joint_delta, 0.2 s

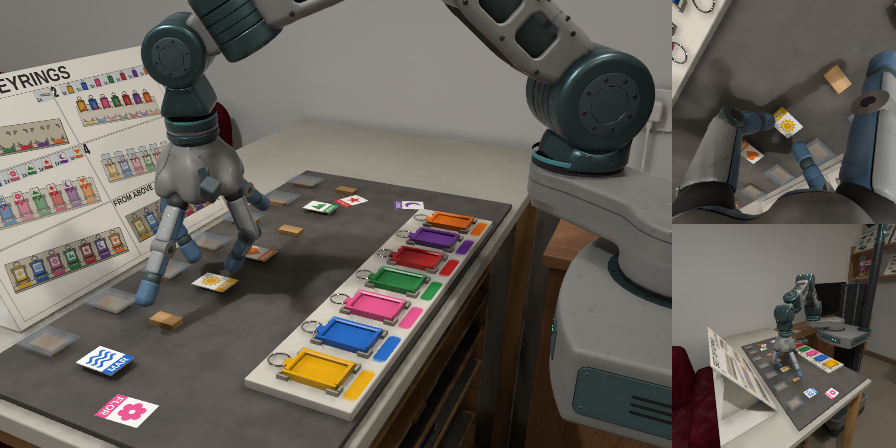R joints 34 -67 41 80 10 61 23, 595 115 898, 0 -10 -99, 100 0 0, 39, tips 0 -29 157, 124 0 138, 0 29 158, -124 0 138. Torso joints 592. Camera 106 743 1276, 41 -82 -39, -89 -45 0

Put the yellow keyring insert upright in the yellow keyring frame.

R501500508502496490502499t500500500i500500500m500500500r500500500
